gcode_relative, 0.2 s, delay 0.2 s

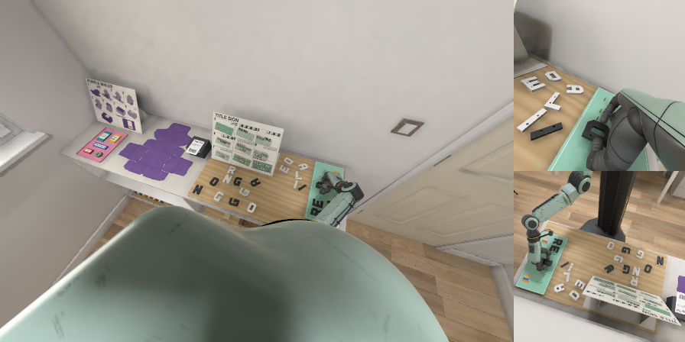R 665 52 48, -10 24 -97, 93 37 0, 20, tips 21 30 129, 23 83 131, 8 54 76, -13 52 67. Base. Head 41 58. Camera 82 45 937, 40 34 -85, 65 -76 0

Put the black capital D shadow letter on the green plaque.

G91 G1 X1.7 Y-0.9 Z-2.8 A0.1 B0.1 C-0.6 S4.4
